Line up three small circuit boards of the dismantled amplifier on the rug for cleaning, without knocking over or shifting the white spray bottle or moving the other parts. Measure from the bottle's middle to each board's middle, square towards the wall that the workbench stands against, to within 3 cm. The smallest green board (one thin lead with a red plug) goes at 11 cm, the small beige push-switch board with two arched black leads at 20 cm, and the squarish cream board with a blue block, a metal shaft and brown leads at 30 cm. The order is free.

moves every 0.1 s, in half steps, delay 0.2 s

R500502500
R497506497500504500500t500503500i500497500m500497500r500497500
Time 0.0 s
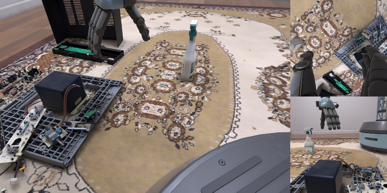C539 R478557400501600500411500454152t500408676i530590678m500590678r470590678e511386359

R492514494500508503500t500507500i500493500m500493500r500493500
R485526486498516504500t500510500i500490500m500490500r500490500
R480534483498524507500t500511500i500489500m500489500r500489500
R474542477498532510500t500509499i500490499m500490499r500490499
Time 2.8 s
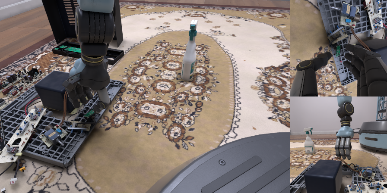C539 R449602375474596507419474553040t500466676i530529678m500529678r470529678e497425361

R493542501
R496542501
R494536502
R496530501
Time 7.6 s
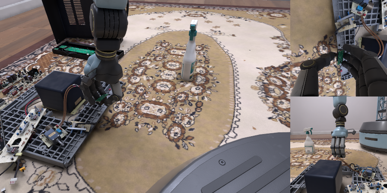C539 R461603383478597506412478542025t500476675i530520677m500524678r470522677e502425363

R602508554501476489500
R602508554501476489500t500506499m500495499r500498500
R602506554503476489500t500506498i500499500r500498499
R600506553503474489500i500498500e541498507
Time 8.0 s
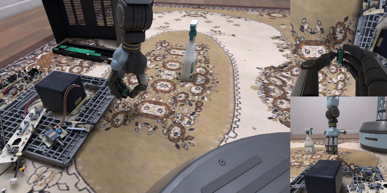C539 R482604394485599504404484525024t500476675i530520677m500524678r470521677e515426367

R602506554503474489500t500506498m500494498r500498499
R600508556503474489500
R600506556505476488500
R600508553504476486500
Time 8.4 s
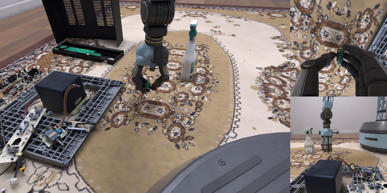C539 R504604406491600504401491506024t500477675i530519677m500524678r470520677e525427369

R599508551502476487500
R599512551503474489500
R588522548503476489500
R567544537502486493500e523544496
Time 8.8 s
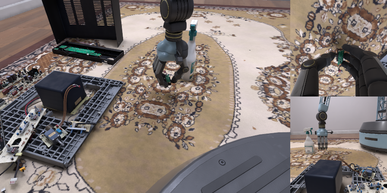C539 R524606417499600505401499488024t500477675i530519677m500524678r470520677e536431370

R544560522502494496500e506558495
R523558511e495552494
R510546505e493540495
R501534501e496524496
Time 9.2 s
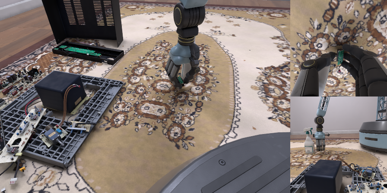C539 R537615423502600506402504478024t500477675i530519677m500524678r470520677e543441369

R500526500t500505499i500499500m500495499r500499500e496518498
R500516500t500504499i500501500e496504498
R499506501i500501500e496496501
Rt500505498i500499500e499494501
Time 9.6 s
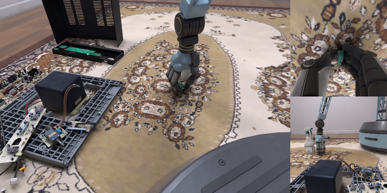C539 R538621424503600506402504479024t500477675i530519677m500524678r470520677e542449368

Rt500506498m500494499
Rt500507498r500498500
R500502500
hold
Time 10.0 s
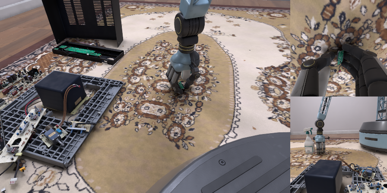C539 R538621424503600506402504479024t500477675i530518677m500524678r470520677e542450368

hold
hold
R500502500
hold
hold
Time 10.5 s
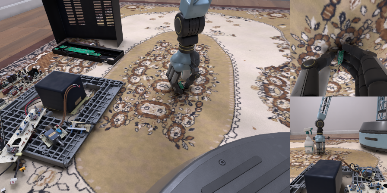C539 R538621424503600507402504479024t500477675i530519677m500524678r470519677e542449368

hold
Rt500507498m500493498
Rt500504499i500501500m500495499r500500499
Rt500499499i500505500m500499499r500504500
Rt500494500i500509501m500503499r500508500
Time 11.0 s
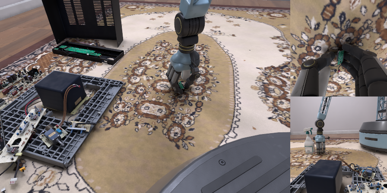C539 R538621424503600507402504479024t500477675i530519677m500524679r470519677e542449368

Rt500493500i500509501m500504499r500508501
Rt500493501i500508502m500504500
Rt500496500i500507501m500502500
Ri500506501
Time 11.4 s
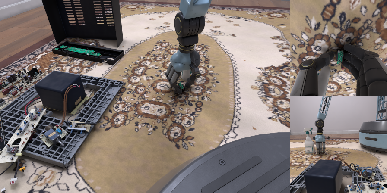C539 R538620424503600507402504479032t500472676i530525677m500527678r470527678e542449368

Ri500506501
hold
Rt500501500
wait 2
R499490499
R496474496
R489450491i500500501
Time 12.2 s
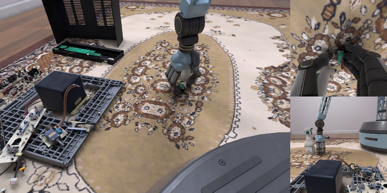C539 R538620424503600506402504479035t500470675i530529678m500528678r470528678e542449368

R478436482t500497500i500499500m500503500r500503500
R461428471499498501500t500496500i500500499r500504500
R443436457499496501500m500503500r500503500
R427454447497490500500i500501500
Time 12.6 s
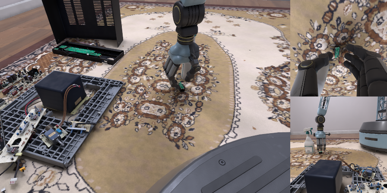C539 R535609421502600507402504479037t500469676i530531679m500529678r470529678e540438369

R414474442497484500500
R410490441497482500500
R407494441497482500500
R407496441497482500500
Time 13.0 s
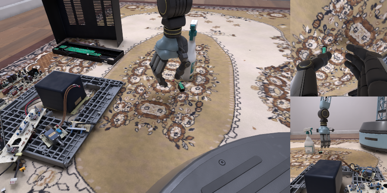C539 R519600410501600506405503470042t500466676i530532678m500531678r470531678e528424369

R407496441497484500500
R409496439497482500500
R409496442497480500500
R410496441497480500500
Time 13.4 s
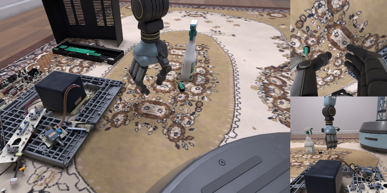C539 R500599398501600505409503459042t500466676i530532678m500531678r470531678e512420366

R409496439497482500500
R409496439497482500500
R407498441497482500500
R409498439497482500500
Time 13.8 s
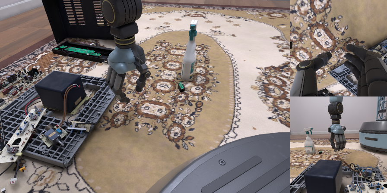C539 R481597385501600504415503447042t500466676i530532678m500531678r470531678e495417360

R409496439499482501500
R409496442499482501500
R407496441497482500500
R407496441497482500500
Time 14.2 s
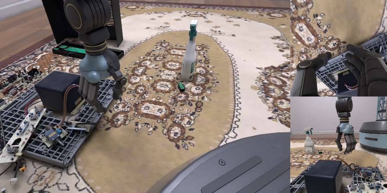C539 R462596373500600503423502436042t500466676i530532678m500531678r470531678e479416352

R407496441499482501500
R409496442499482501500e434490446
R410498441497484500500e435494445
R417504445499486499500e448500453
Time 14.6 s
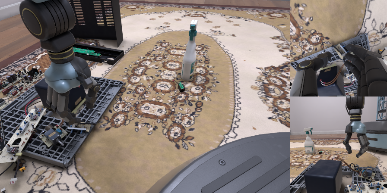C539 R443595361500600501432501427042t500466676i530532678m500531678r470531678e466415343

R429512453500488500500e460510464
R450518467e469512471
R470518478
R486512491
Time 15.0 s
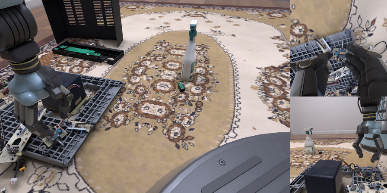C539 R427596350500600500440500420042t500466676i530532678m500531678r470531678e454417333

R496506498
R499502501
hold
R500504500
R499514501
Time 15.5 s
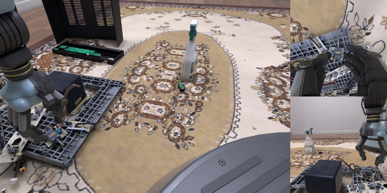C539 R424598348500600500440500420042t500466676i530532678m500531678r470531678e451419330

R500528503499500499500
R498538504
R498542504
R497538503
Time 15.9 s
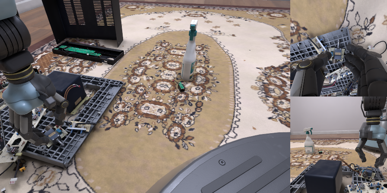C539 R424601348500600500440500420042t500466676i530532678m500531678r470531678e452422331

R500534500500502500500
R500528500
R500526500
hold
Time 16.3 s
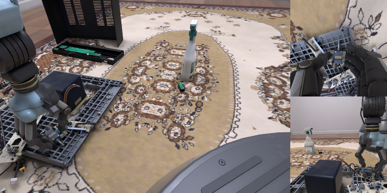C539 R424609349501600500439500421042t500466676i530532678m500531678r470531678e452430331

hold
R500502500
Rt500501500i500498500m500499500r500498500
Rt500505500i500494500m500495500r500495500
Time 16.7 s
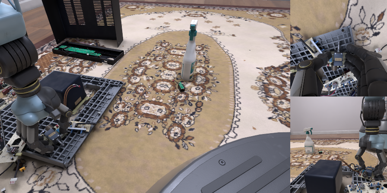C539 R423611349501600500439500421042t500466676i530532678m500531678r470531678e452433331

Rt500508500i500491500m500492500r500491500
Rt500511500i500489500m500489500r500489500
Rt500510500i500494500m500495500r500495500
Rt500504500i500495500m500495500r500499500
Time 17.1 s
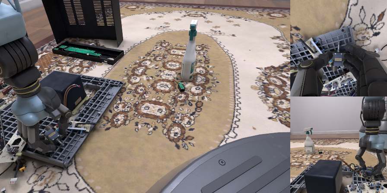C539 R423611349501600500439500421032t500471676i530525678m500526678r470525678e452433331

Ri500499499m500499499r500498499
Rt500506497i500496498m500495498r500494498
Rt500511495i500494497m500493497r500491497
Rt500513495i500494498m500492498r500491497
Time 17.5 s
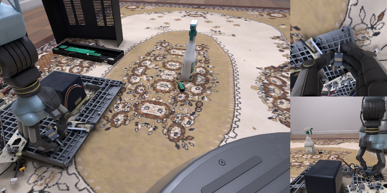C539 R423611349501600500439500421024t500475676i530520678m500523678r470523678e452433331

Rm500492498
Rm500491498r500491498
hold
Ri500499500
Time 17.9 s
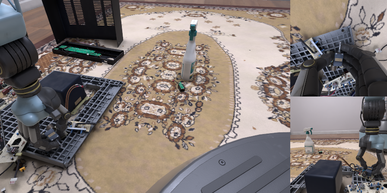C539 R424611349501600500439500421022t500477675i530514676m500523678r470522678e452433331

hold
hold
R500488500
R500472500
R500452500
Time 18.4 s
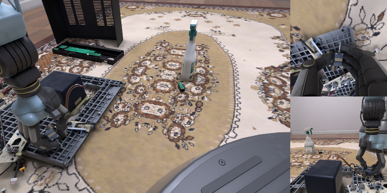C539 R423611349501600500439500421022t500477675i530514676m500522678r470521678e452433331

R500442500
R500448500
R499464501
R500482500
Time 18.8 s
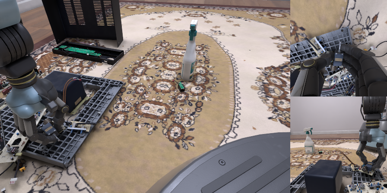C539 R424603349500600500439500421022t500477675i530514676m500522678r470521678e452424331

R500494500
hold
hold
hold
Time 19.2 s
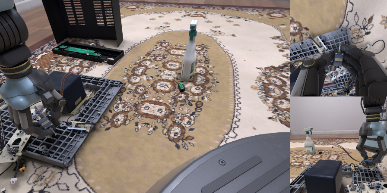C539 R424597349501600500439500421022t500477675i530514676m500522678r470521678e452419331

R514502504500506500500
R532504509500512500500
R557504516500520500500
R572506521500528500500
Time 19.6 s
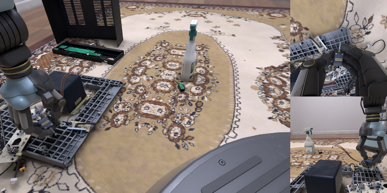C539 R424598349501600500438500422022t500477675i530514676m500522678r470521678e452419331

R586506525500536500500
R592508525500538500500
R595506525500538500500
R598508526500538500500
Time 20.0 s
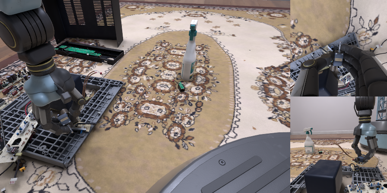C539 R438599353501600499424500435022t500477675i530514676m500522678r470521678e458418337

R603508529500538500500
R606508529501538499500
R606508529501538499500
R600508529500538500500
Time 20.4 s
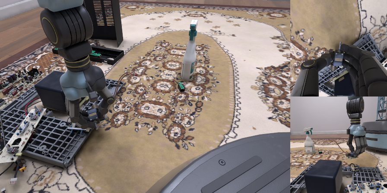C539 R459600359500600499409500458022t500477675i530514676m500522678r470521678e469417346

R597508528500540500500
R593506527500540500500
R598508526500538500500
R603508529500538500500i500498500m500490497r500491497
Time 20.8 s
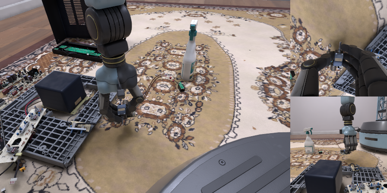C539 R480601365500600500401500485022t500477675i530514676m500522678r470521678e484418355

R603508529500538500500
R600508529500538500500
R592514525500536500500
R578520522501534499500
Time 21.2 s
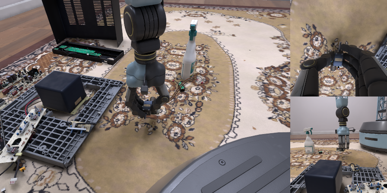C539 R501603370500600500401500513022t500477675i530513676m500522678r470521678e503419363

R560540516501522499500
R542556511
R525556507
R511544503
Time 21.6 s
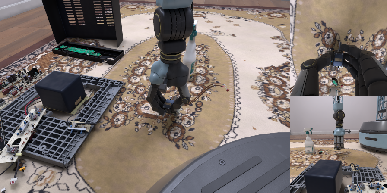C539 R517607375500600500406500535022t500477675i530513676m500522678r470521678e518424367

R504534502
R503528500
R501516499
hold
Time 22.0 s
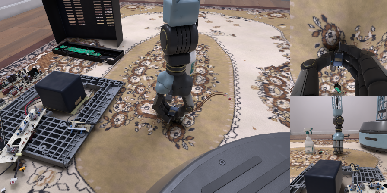C539 R521617376500600500406500535022t500477675i530513676m500522678r470521678e521433368

hold
hold
hold
Rt500508498m500493498r500493498
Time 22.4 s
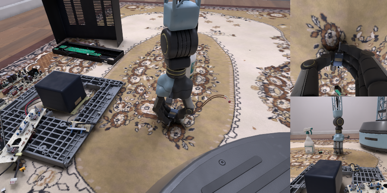C539 R521619375500600500406500535022t500477675i530513676m500522678r470521678e521435368

Rt500503499i500500499m500497499r500498499
Rt500499500i500501500m500501500r500501500
hold
Ri500502501m500501500r500501500
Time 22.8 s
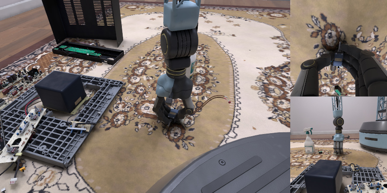C539 R521619375500600500406500535022t500476675i530513676m500522678r470521678e521435368

Rt500499500m500501500r500501500
Rt500497500i500504501m500503500r500503500
Rt500494500i500508501m500505500r500505500
Ri500511501m500504500
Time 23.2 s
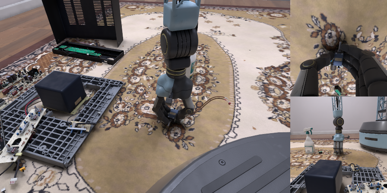C539 R521619375500600500406500535026t500475675i530514676m500524678r470523679e521435368

Rt500497500i500510501m500501500
R500500500
R500488500
R499472501r500500499
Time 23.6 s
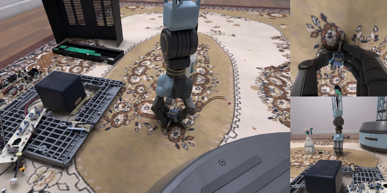C539 R521619375500600500406500535035t500470676i530523677m500528678r470527679e521435368

R499452501
R494440500
R480438499
R465446494
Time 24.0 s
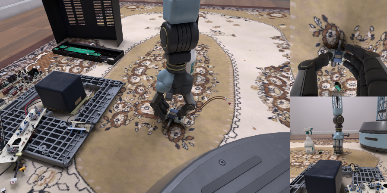C539 R521613375500600500406500535034t500470676i530527678m500527678r470528678e521429368

R465462494
R475476496
R486490499
hold
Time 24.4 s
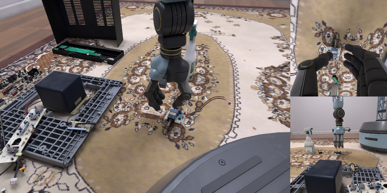C539 R515601375500600500406500535034t500470676i530527678m500527678r470528678e516418367

hold
hold
Ri500501500m500501500r500501501
Rt500491504i500514503m500509503r500514504
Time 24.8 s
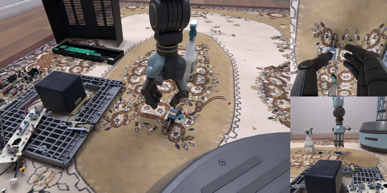C539 R513600375500600500406500535034t500470676i530527678m500527678r470528678e514416366

Rt500472507i500545504m500529505r500544504
Rt500450504i500577491m500547503r500577490
Rt500446497i500574483m500548498r500579477
Rt500463495i500549481m500538495r500554476
Rt500480495i500523487m500521495r500525484
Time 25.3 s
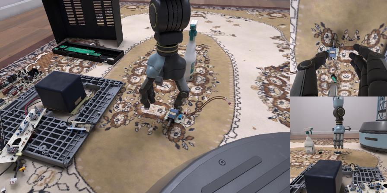C539 R513600375500600500406500535082t500448682i530567683m500553684r470568683e514416366

Rt500489496i500515489r500510493
Rr500505496
R499502499t500498498m500499499
R490502498500506503500t500504499m500495500
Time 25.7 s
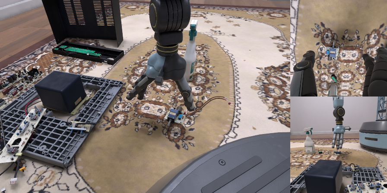C539 R513600375500600500406500535152t500411678i530619662m500590679r470622659e514416366

R479500497500512503500t500508500m500492500
R463500495501522504500t500510500m500490500
R448498490501530504500t500511500m500490500
R443500487501536504500t500509500m500490500
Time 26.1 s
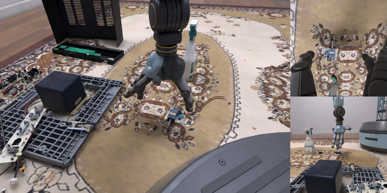C539 R512600374499600500408499539149t500412676i530623659m500585678r470624657e515416366

R438498488502538506500t500507499m500489499
R436500488502538506500t500506499m500489499
R434498489502538506500t500506500m500489500e485492495
R430500487501538507500t500507500m500490500e481492493
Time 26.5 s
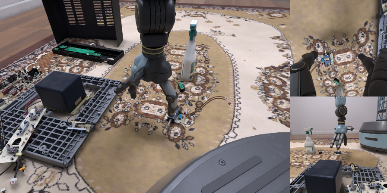C539 R502599372497600501418496557128t500423677i530623659m500574679r470624657e509416365

R426500486502542509500t500508500m500489500e476492492
R422500484504540507500t500509500m500489500e469496490
R430500487502538506500t500509500m500488500
R433502487501538507500t500509500m500488497
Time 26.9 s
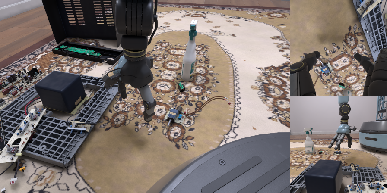C539 R486599369492600505441492580105t500430676i530623659m500559678r470624657e503416363

R436506488501538507500t500509500m500488491
R434506486502538506500t500509500m500489487
R433506487502538506500t500509500m500490486
R431506486504538507500t500509499m500496492
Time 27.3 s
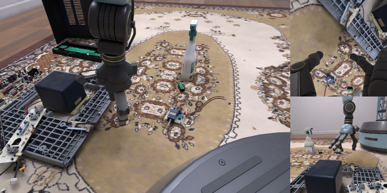C539 R473599367490599508462489592084t500439676i530623659m500546676r470624657e497417361

R431508486504538507500t500510495m500496495
R431512486502538506500t500511490m500497498
R433516487502538506500t500511486
R438518488502530506500t500510485
